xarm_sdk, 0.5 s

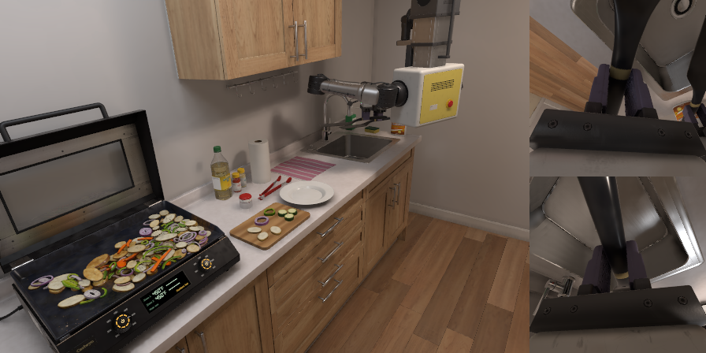R 473 -137 1088, 0 6 -100, -99 11 1, 23. L 334 92 1161, 0 0 -100, 87 -49 0, 23. Base. Camera -1219 1476 1674, 84 -37 -39, -43 -90 -8
right.set_servo_cartesian([472.7, -137.3, 1088.2, 179.5, 3.3, -96.1])
right.set_gripper_position(208)
left.set_servo_cartesian([333.9, 91.7, 1160.8, 179.9, 0.0, 60.5])
left.set_gripper_position(205)
base.move(0.0, 0.0, 0.0)

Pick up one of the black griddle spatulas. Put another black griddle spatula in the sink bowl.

right.set_servo_cartesian([507.5, -104.3, 969.1, 179.9, 5.3, -96.1])
right.set_gripper_position(0)
left.set_servo_cartesian([334.0, 91.8, 1161.1, 179.9, 0.0, 60.5])
left.set_gripper_position(0)
base.move(-0.1, 0.0, 0.0)
